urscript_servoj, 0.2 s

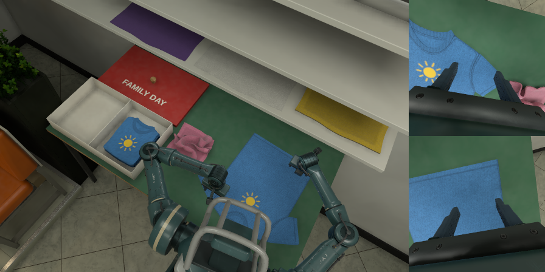R joints 95 24 -94 73 -98 80 -127, 612 -132 121, 28 -2 -96, -7 -100 0, 73. L joints 81 48 -71 136 94 -103 84, 304 154 124, 0 0 -100, 6 100 0, 74. Torso joints 320. Base. Camera -134 31 1420, 45 20 -87, 50 -87 5
servoj([1.6593, 0.4257, -1.6340, 1.2743, -1.7173, 1.3959, -2.2083]) # right
rq_move(86) # right
servoj([1.4068, 0.8324, -1.2442, 2.3665, 1.6418, -1.7906, 1.4609]) # left
rq_move(84) # left
set_torso([0.320])
set_base([0.000, 0.000, 0.0000])

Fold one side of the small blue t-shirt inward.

servoj([1.6312, 0.3984, -1.6492, 1.2124, -1.7633, 1.3329, -2.2182]) # right
rq_move(95) # right
servoj([1.4754, 0.6494, -1.3545, 2.3204, 1.6249, -1.7267, 1.5970]) # left
rq_move(94) # left
